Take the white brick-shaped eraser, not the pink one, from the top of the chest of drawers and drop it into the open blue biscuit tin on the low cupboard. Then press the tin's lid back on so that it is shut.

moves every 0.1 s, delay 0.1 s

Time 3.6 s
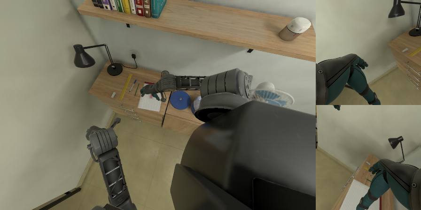C568 R488660328499600500404499528096t515488623i521606624m504606625r487607622e603613324 L432640265500600501596501472096t515512623i521394624m504394625r487393622e473635179 E427569

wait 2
Li501500500r500511501
Li502500500m501500500r500542494
Li502500500m502500500r502563467
Lr503549448
Lr502521457
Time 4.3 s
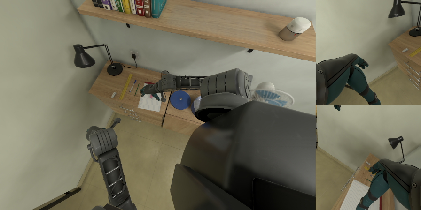C568 R488660328499600500404499528096t515488623i521606624m504606625r487607622e603613324 L432640265500600501596501472096t515512623i523395624m505394625r489451601e473635179 E427569

Lr501502478
Lr500500492
Lt500499500i500501500m500501500
R501503500 L500502496500499500500t500488501i500515501m500512500
R503508499 L500505490500498500500
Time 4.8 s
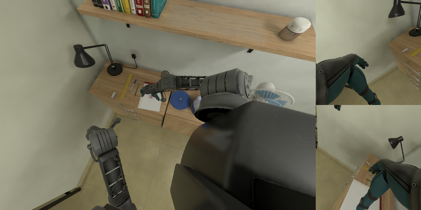C568 R488660328499600500404499528096t515488623i521606624m504606625r487607622e603613324 L432640265500600501596501472096t515511623i523396625m506395625r490460566e473635179 E427569

R506519498 L501512477500496500500t500486501i501512500m500512500
R510529497 L502518464500495500500t500488500i501511500m500512500
R513539496 L503524454500493500500t500487500i500512500m500512500
R515544495 L502526450500492500500t500488500i500506500m500512500
R514545495 L502527449499491500500t500496500i500505500m500505500
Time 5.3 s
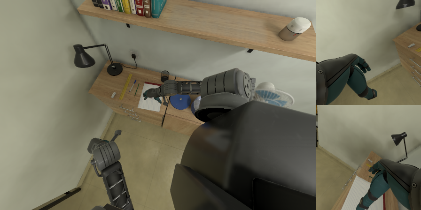C568 R492673327499600500404499528096t515488623i521606624m504606625r487607622e606613319 L433648250499600501598501480057t515489624i524419625m506416625r490460566e478639167 E427569

R514542496500500499500 L502527449499491500500t500497500m500505500e520500451
R511533497 L502526449499492500500i500502500m500502500
R507522498 L502526449500492500500t500489499i499505500m500506499r500499498
R503512498 L502526449500492499500t500496500i500503500m500503500r500499500
L502527449500491500500t500501500i500499500m501499500r500500501
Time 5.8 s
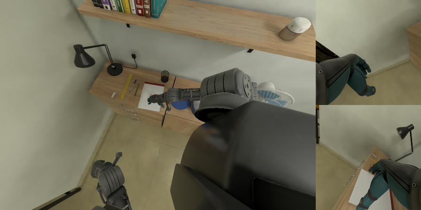C568 R498689325500600500404500528096t515488623i521606624m504606625r487607622e608615313 L434660227499600500600501493044t515483624i524423625m506423625r490460566e490638143 E427569

L502526450499491500500i500498500
R500499501 L502525452499492500500i500498500m500498500e519481460
L502520460500494500500
L501514471500495500500
L501508485
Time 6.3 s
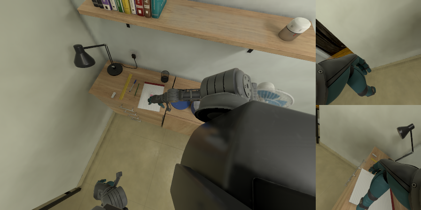C569 R498691325500600500404500528096t515488623i521606624m504606625r487607622e608615312 L435673202500600500600500508046t515483624i524423625m506422625r490460566e500631122 E427569

hold
L500501499
hold
hold
hold
B500500496
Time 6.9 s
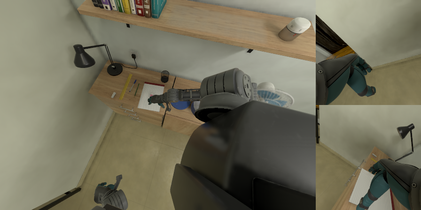C568 R498691325500600500404500528096t515488623i521606624m504606625r487607622e608615312 L435674199500600500600500509046t515483624i524423625m506422625r490460566e502629119 E427569

B500499490
B500498482
B500497475
B500496468
B500495462
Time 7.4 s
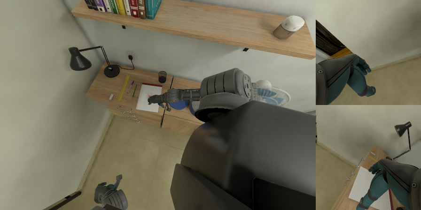C568 R498691325500600500404500528096t515488623i521606624m504606625r487607622e609615312 L435674199500600500600500509046t515483624i524423625m506422625r490460566e501629120 E427569

B500495455
B501494448
B501493442
B501492437
B502491432
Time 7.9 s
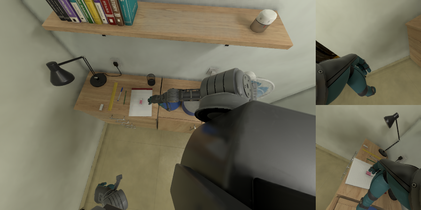C569 R498691325500600500404500528096t515488623i521606624m504606625r487607622e608615312 L435674199500600500600500509046t515483624i524423625m506422625r490460566e502629119 E427569

L500500500 B503491427
R499500500 B503490423
B503489419
B505489415
B506489412
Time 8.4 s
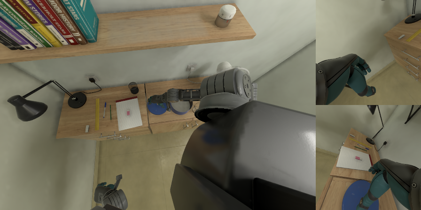C569 R498691325500600500404500528096t515488623i521606624m504606625r487607622e608615312 L435674199500600500600500509046t515483624i524423625m506422625r490460566e502629119 E427569

B507488411
B507488409
B508489408
B509490407
B510491408
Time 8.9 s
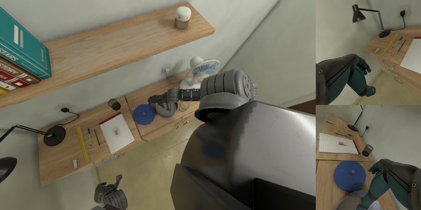C568 R498691325500600500404500528096t515488623i521606624m504606625r487607622e608615312 L435674199500600500600500509046t515483624i524423625m506422625r490460566e502629119 E427569

B510491408
B510491409
B510492411
B510494414
B510495417
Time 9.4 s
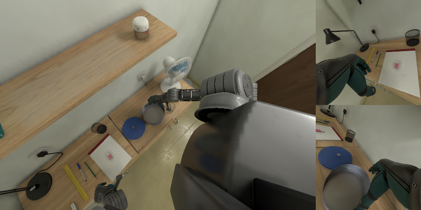C568 R498691325500600500404500528096t515488623i521606624m504606625r487607622e610615311 L435675199500600500600500509046t515483624i524423625m506422625r490460566e498629121 E427569

B510496420
B509497424
B508497429
B508498434
B507499439
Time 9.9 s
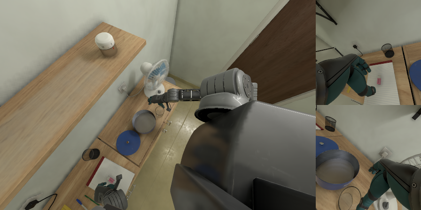C568 R498691325500600500404500528096t515488623i521606624m504606625r487607622e610615311 L435674199500600500600500509046t515483624i524423625m506422625r490460566e499629121 E427569

B506499445
B505499451
B505500457
B504500464
B503500471
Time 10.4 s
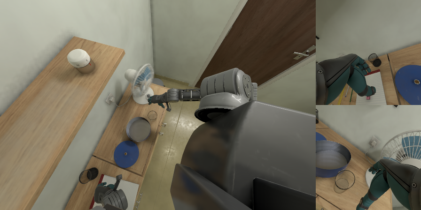C568 R498691325500600500404500528096t515488623i521606624m504606625r487607622e608615312 L435674199500600500600500509046t515483624i524423625m506422625r490460566e502629119 E427569

B502500478
B501500485
B501500493
hold
hold
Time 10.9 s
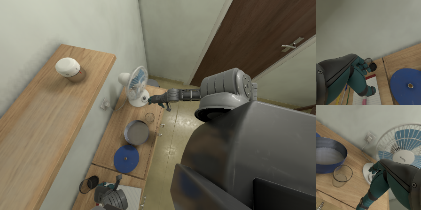C568 R498691325500600500404500528096t515488623i521606624m504606625r487607622e608615312 L435674199500600500600500509046t515483624i524423625m506422625r490460566e502629119 E427569

hold
hold
E503500
E519500
E546500
E579499
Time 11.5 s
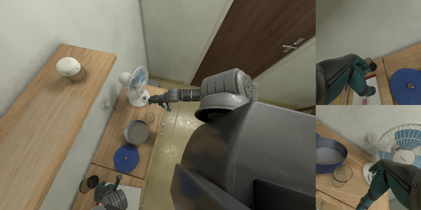C568 R499691325500600500404500529096t515488623i521606624m504606625r487607622e609615311 L434674200500600500600500508046t515483624i524423625m506422625r490460566e501629119 E428569

E612499
E639498
E657498
E664498
E660499
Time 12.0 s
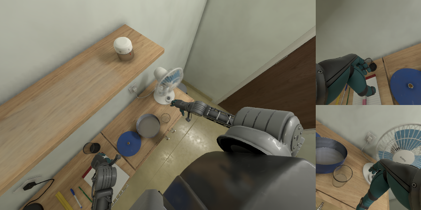C568 R539691317500600500427500568096t515488623i521606624m504606625r487607622e631615256 L425675234500600500593500463046t515483624i524423625m506422625r490460566e449629132 E454568

E646499
E622499
E590499
E554499
hold
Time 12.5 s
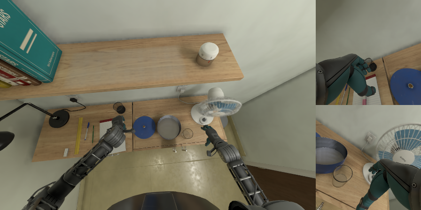C568 R586691267500600500498500600096t515488623i521606624m504606625r487607622e606615158 L446675289500600500538500408046t515483624i524423625m506422625r490460566e390629201 E500568

hold
hold
hold
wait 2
L493502498500498500500
L485504496500496500500
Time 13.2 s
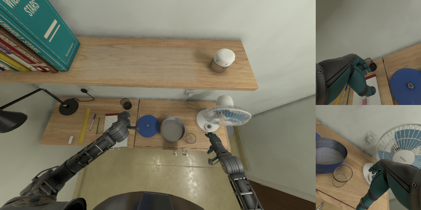C568 R588691259500600500507500600096t515488623i521606624m504606625r487607622e598615149 L452675294500600500530500405046t515483624i524423625m506422625r490460566e387629212 E505568

L470509492500493500500
L458512490500490500500
L449514488500487500500
L447515487500486500500e476472481
L447516487500486501500
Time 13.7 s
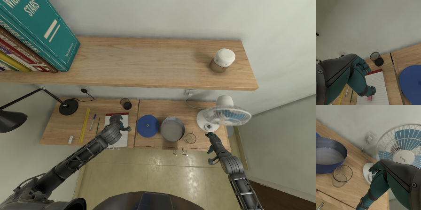C568 R588691259500600500507500600096t515488623i521606624m504606625r487607622e598615149 L436679290500600500542500409046t515483624i524423625m506422625r490460566e380622204 E505568

L446515487500487501500
L447515486500487500500
L446515486500486500500
L446516487500486501500e489478487
L446516487500486501500e491480488
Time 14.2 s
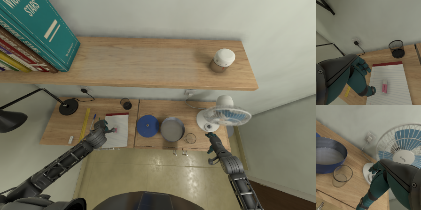C568 R588691259500600500507500600096t515488623i521606624m504606625r487607622e598615149 L409687283501600500562500422046t515483624i524423625m506422625r490460566e371608195 E505568

L447516487500487501500e494484488
L447515486500487500500e497487487
L447515486500486500500e498490488
L446515487500486501500e500494489
L446516487500486501500e501497491
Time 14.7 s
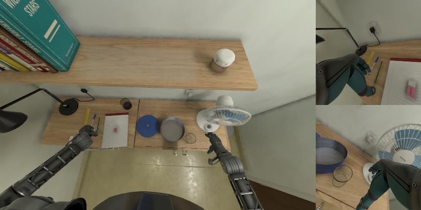C568 R588691259500600500507500600096t515488623i521606624m504606625r487607622e598615149 L383695277501600500579499439046t515483624i524423625m506423625r490460566e368600189 E505568

L446515487500487501500e502498493
L446515486500486500500e502500495
L447515487500486500500e502502497
L447516487500486500500e502504500
L446515487500487501500e502506503
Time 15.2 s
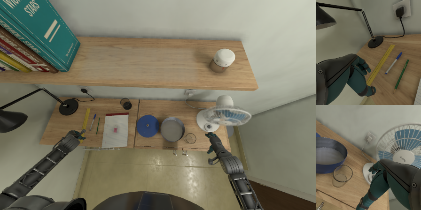C568 R588691259500600500507500600096t515488623i521606624m504606625r487607622e598615149 L356703270501600500591499459046t515483624i524423625m506423625r490460566e368599186 E505568

L446515487500487501500e501507506
L447515486500487501500e501509509
L449514487500487501500e502510511
L452513488500488501500e502511513
L463511491500490500500
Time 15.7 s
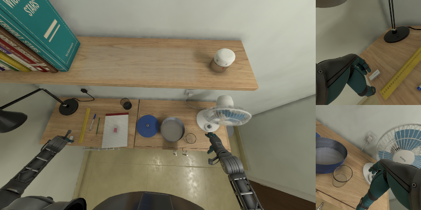C568 R588691259500600500507500600096t515488623i521606624m504606625r487607622e598615149 L329710263500600500598500481046t515483624i524423625m506422625r490460566e369603189 E505568

L476507494500494500500
L489503497500497500500
hold
hold
hold
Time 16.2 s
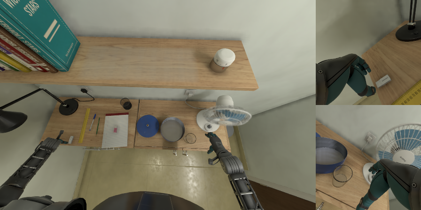C568 R588691259500600500507500600096t515488623i521606624m504606625r487607622e598615149 L318713260501600500600499491046t515483624i524423625m506422625r490460566e370606193 E505568

L500505503t500496500i500502500m500501500
L499511506t501487498i500506499m500506499r500500498
L499521512t500495500i500502500m500502500r500500499
L499528515t501487498i499507499m500507499r500500498
L500529514t499505501i500500501m500500501r500500501
L501526508
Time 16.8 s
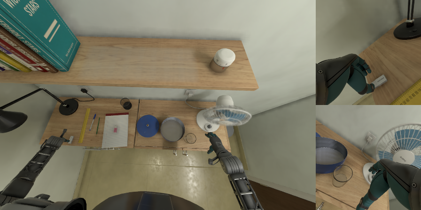C568 R588691259500600500507500600096t515488623i521606624m504606625r487607622e598615149 L318721264501600500600499491032t516474624i523427625m506427625r490460565e373613199 E505568

L500521503i501498500
L500518501t500503500
L500513501
L500509500
hold
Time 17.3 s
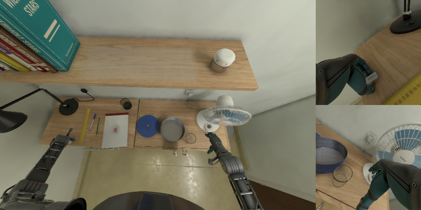C568 R588691259500600500507500600096t515488623i521606624m504606625r487607622e598615149 L318731266501600500600499491038t515480624i524427625m506426626r490460566e379621207 E505568

hold
hold
L501501498t501498500i500499501
L501500498t501494500i500503500m501505500
L501499499i500504500m500505500
Lt500496500i500505500m500505500
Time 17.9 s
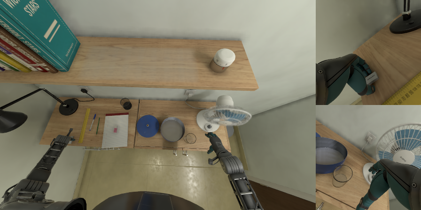C568 R588691259500600500507500600096t515488623i521606624m504606625r487607622e598615149 L318731266500600500600500491038t515480624i524427625m506427625r490460566e379621207 E505568

Lt500496500i500504500m500505500
Li500505500m500505500
Lt500497500i500505500m500505500
Lt500496500i500505500m500505500
Lt500499500i500505500m500506500
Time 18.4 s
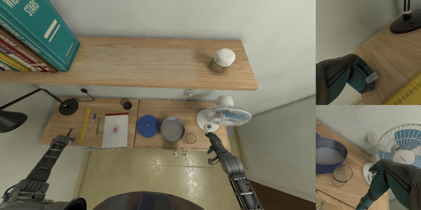C568 R588691259500600500507500600096t515488623i521606624m504606625r487607622e598615149 L318731266500600500600500491022t515473624i524435625m506437626r490460566e379621207 E505568

Lt500498499i499501499m500502499
Lt500492498i499502499m500503498r500500498
Lt501485496i499504498m500504497r500500497
Lt501485496i499506498m499506497r500500497
Li499507498m499507497r500500497
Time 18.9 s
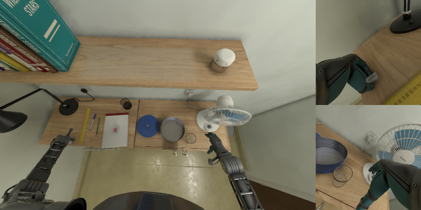C568 R588691259500600500507500600096t515488623i521606624m504606625r487607622e598615149 L318731266500600500600500491019t515472624i524437625m507438625r490460564e379621207 E505568

Lr500500497
Lr500500497
L500495500r500499497
L500489500
L499478499r500499497e487483487
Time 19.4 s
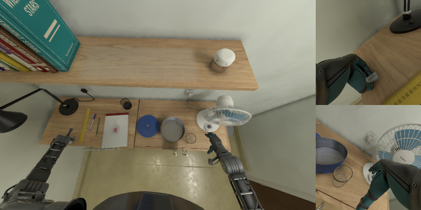C568 R588691259500600500507500600096t515488623i521606624m504606625r487607622e598615149 L318731266500600500600500491018t515471624i524438625m506439625r490459560e379621206 E505568

L500470499e482476484
L502461500
L506459501r500499499
L512458502
L517461502
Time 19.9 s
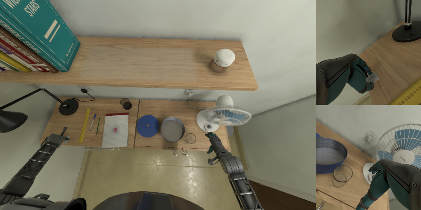C568 R588691259500600500507500600096t515488623i521606624m504606625r487607622e598615149 L319715266500600500600500491018t515471624i524438625m506439625r490458556e371609198 E505568

L516469502
L511480501e493485494
L505490501
hold
hold
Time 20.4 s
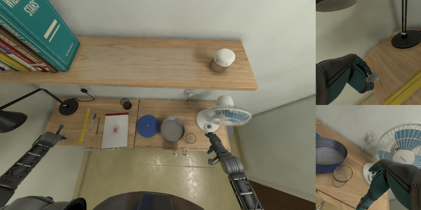C568 R588691259500600500507500600096t515488623i521606624m504606625r487607622e598615149 L325702267500600500600500491018t515471624i524438625m506439625r490458556e366599192 E505568

hold
hold
L507499501500502500500
L516497501500504500500
L531494502500508500500
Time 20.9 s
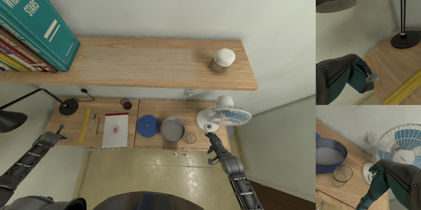C568 R588691259500600500507500600096t515488623i521606624m504606625r487607622e598615149 L327701267500600500599500489018t515471624i524438625m506439625r490458556e366599192 E505568

L543492504500512500500e500493489
L552491505500514500500e499491490
L554490506500515500500e499492492
L555491506500516500500e500495494
L556492505500516500500e500497496
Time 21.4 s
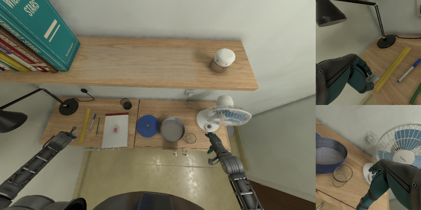C568 R588691259500600500507500600096t515488623i521606624m504606625r487607622e598615149 L349697269500600500595500468018t515471624i524438625m506439625r490458556e366596187 E505568

L557493505500516499500e500499500
L556494505500515499500e500501503
L556496506500516499500e500504506
L557498506500516499500e501508508
L557499506500516499500e503512509
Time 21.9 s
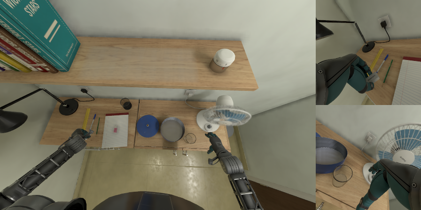C568 R588691259500600500507500600096t515488623i521606624m504606625r487607622e598615149 L377694272500600500583500444018t515471624i524438625m506439625r490458556e366596187 E505568

L557500505500515500500t500486496r500499500e505516509
L556501505500515500500e507520509
L557501505500515499500e510523508
L557501506500516499500e512524507
L557501506500516499500e515526507
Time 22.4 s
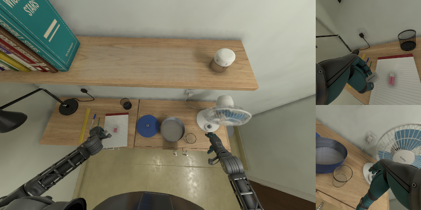C568 R588691259500600500507500600096t515488623i521606624m504606625r487607622e598615149 L406694275500600500565500424018t515471624i524438625m506439625r490457556e369604191 E505568

L556501506500516500500e517527508
L556501505500515500500e519528508
L557501505500516499500e521528509
L557501505500516499500e522527510
L556501506500516499500e524526512
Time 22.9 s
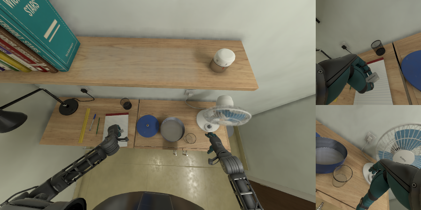C568 R588691259500600500507500600096t515488623i521606624m504606625r487607622e598615149 L434695278500600500542500409018t515471624i524438625m506439625r490457556e378618195 E505568

L556501506500515499500e525526513
L557501505500515499500e527525514
L557501505500516500500e528524516
L556501505500516500500e529521517
L556501506500516499500e530520518
